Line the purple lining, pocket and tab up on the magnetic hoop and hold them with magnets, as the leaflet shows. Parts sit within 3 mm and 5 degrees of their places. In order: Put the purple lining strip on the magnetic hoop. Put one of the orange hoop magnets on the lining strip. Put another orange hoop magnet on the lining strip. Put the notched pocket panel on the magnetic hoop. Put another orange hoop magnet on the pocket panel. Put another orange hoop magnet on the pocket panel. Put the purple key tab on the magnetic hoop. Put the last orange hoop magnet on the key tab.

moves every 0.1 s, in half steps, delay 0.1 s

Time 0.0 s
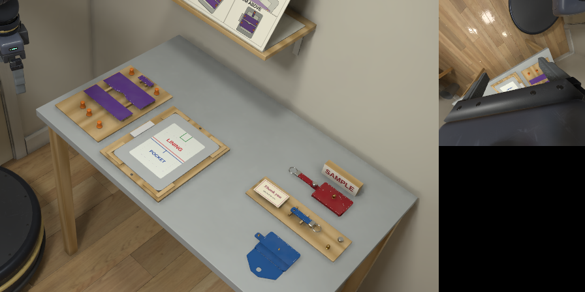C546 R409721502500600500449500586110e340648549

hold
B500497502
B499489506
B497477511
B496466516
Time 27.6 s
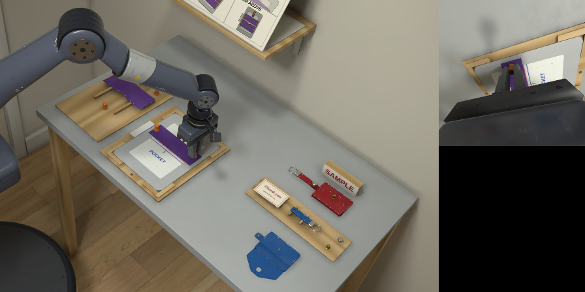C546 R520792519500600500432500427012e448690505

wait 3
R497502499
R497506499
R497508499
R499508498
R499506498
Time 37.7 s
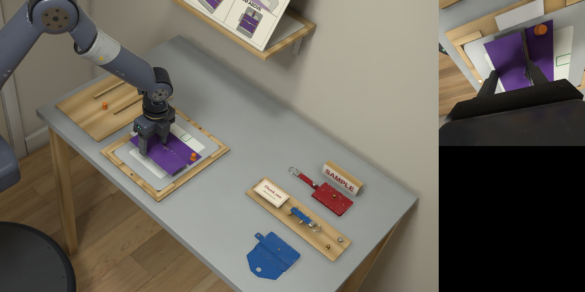C546 R491794523500600500568500573065e434673507

hold
R500500500
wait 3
R497504499502500499500
R498510501503498497500
R500512500
R499512498
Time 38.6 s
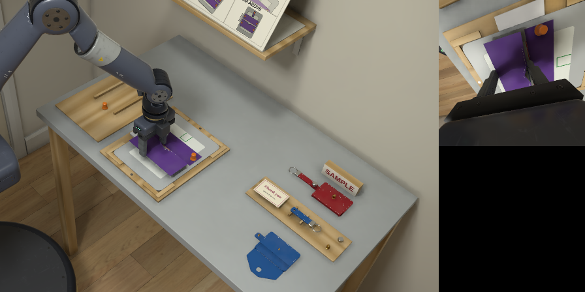C546 R491795523501600501568498573065e435674507

R499512498
R498508501
R498504501
R497502499500500500510
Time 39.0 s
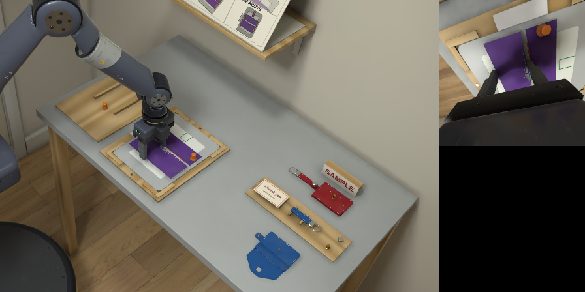C546 R491797523501600501568498574065e436675507

R499500498500500500507
hold
hold
hold
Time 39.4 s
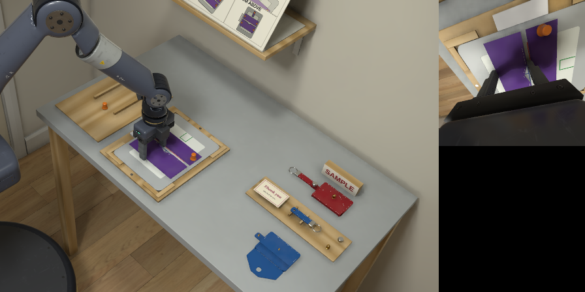C546 R491798523501600501568498574065e436675507

hold
hold
hold
R498490501
R498480501
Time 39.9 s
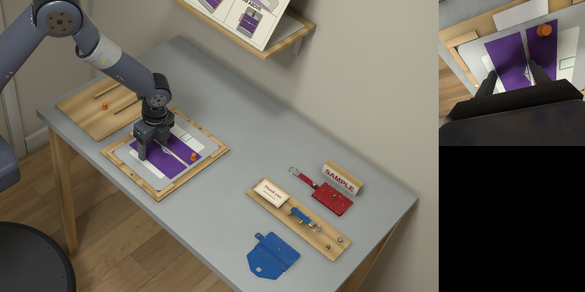C546 R491798523501600501568498574072e436675507

R492464507500498500500
R480454517500498500460
R460456540500496500460
R441466560500492500460
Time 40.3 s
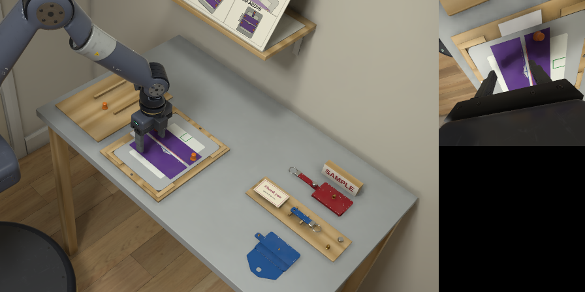C546 R488790526501600501567498574068e432671507

R428478572500490500467
R423488576500490500500
R424496578498490501500
R429500574499490503500
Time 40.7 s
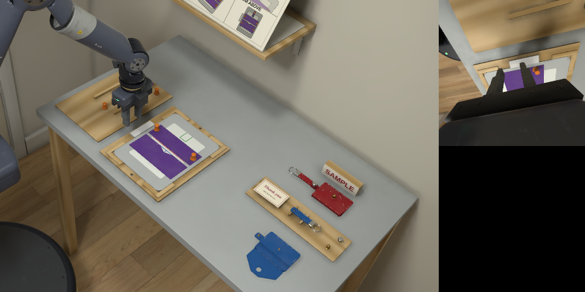C546 R472786542502600501561498579032e421665514

R433502569501492502500
R439504561501492502500
R447506552501492502500
R457510543
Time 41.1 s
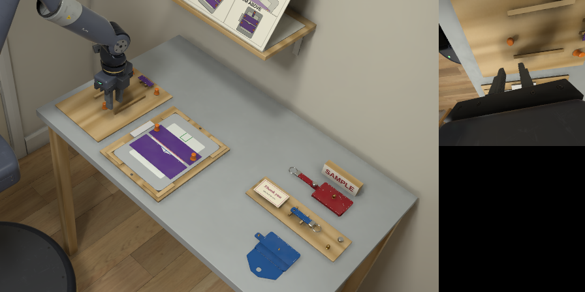C546 R458786557501600500556500583030e415664522

R468512533500498500500
R478514524500498500500
R485514513
R493510504
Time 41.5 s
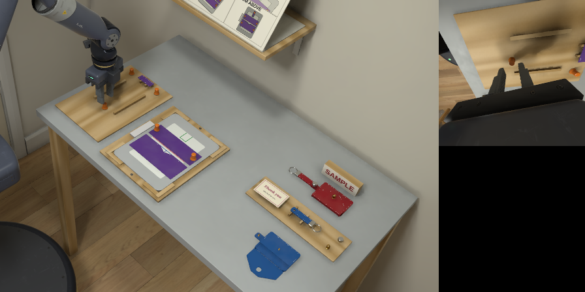C546 R452789564501600500554500584030e412665527

R498506501
R500506500
hold
hold
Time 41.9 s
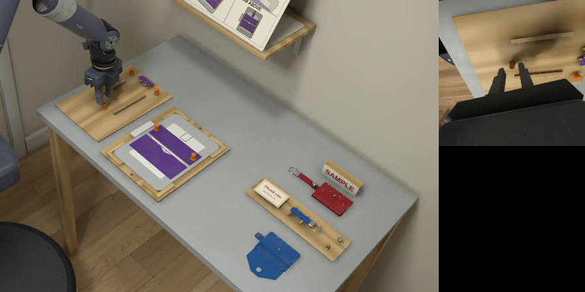C546 R451791565501600500554500584030e413666528

hold
R499504498
R499512498
R500520500
R500524500
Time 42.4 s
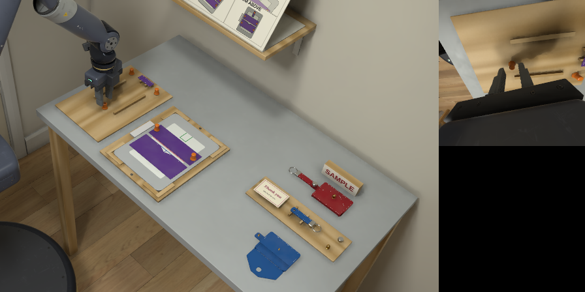C546 R451793565501600500554500584030e414667529

R500518500502500499500
R499510498502500499470
R499504498
R500502500
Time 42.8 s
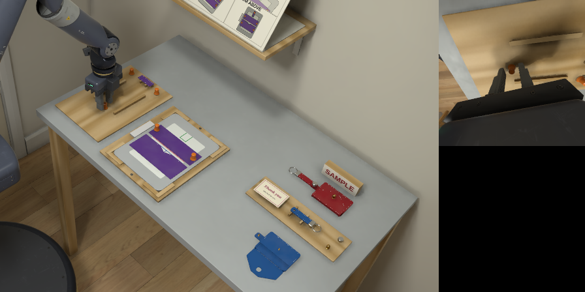C546 R452797565501600501554499584030e416669531

hold
hold
hold
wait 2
R499490498
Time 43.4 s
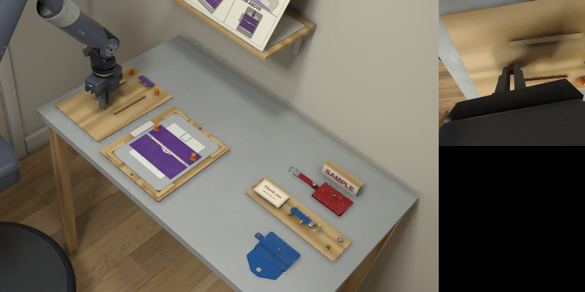C546 R452797565501600501554499584011e416669531

R501480496
R507464489
R517454480
R537458457
